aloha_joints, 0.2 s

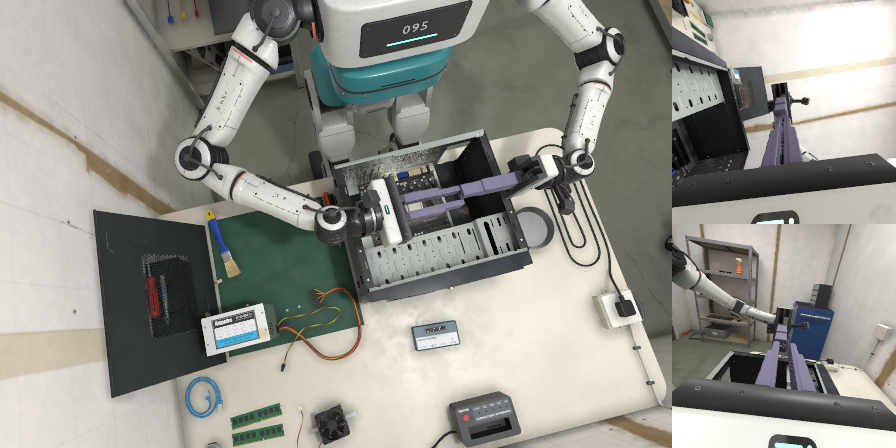R joints 58 47 -65 104 -39 41 -73, 444 22 1042, -1 99 -14, 100 1 0, 18. L joints 35 50 -46 100 -24 53 -3, 435 47 1043, 1 -99 13, 0 13 99, 2. Torso joints 346. Base. Camera 609 -259 1802, -22 5 -97, 24 97 -1
[0.610, 0.867, -0.802, 1.753, -0.426, 0.925, -0.044, 0.02, 1.005, 0.818, -1.131, 1.816, -0.683, 0.721, -1.266, 0.14, 0.346, 0.000, 0.000, 0.000]

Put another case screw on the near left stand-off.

[0.610, 0.867, -0.802, 1.753, -0.426, 0.925, -0.044, 0.00, 1.004, 0.818, -1.131, 1.816, -0.683, 0.721, -1.267, 0.11, 0.346, 0.000, 0.000, 0.000]
